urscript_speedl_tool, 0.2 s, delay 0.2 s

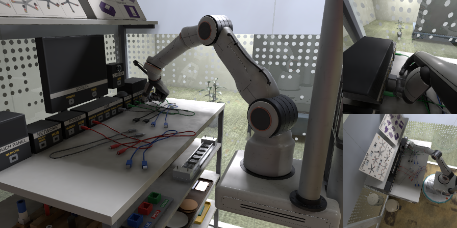R -136 405 1503, -43 88 20, 55 8 83, 5, tips 25 49 154, 25 89 156, 9 61 100, -14 58 89, -31 56 81. Base. Camera 415, 0 30 95, 100 1 0

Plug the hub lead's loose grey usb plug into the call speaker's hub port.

speedl(in_tool([-0.028, 0.012, -0.080, -0.02, 0.02, 0.03]), a=5)
rq_move(216)
set_thumb([0.000, -0.005, -0.008])
set_index([0.001, -0.006, 0.003])
set_middle([0.000, 0.000, 0.000])
set_ring([0.000, 0.000, 0.000])
set_little([0.000, 0.000, 0.000])
set_base([-0.002, 0.000, 0.00])
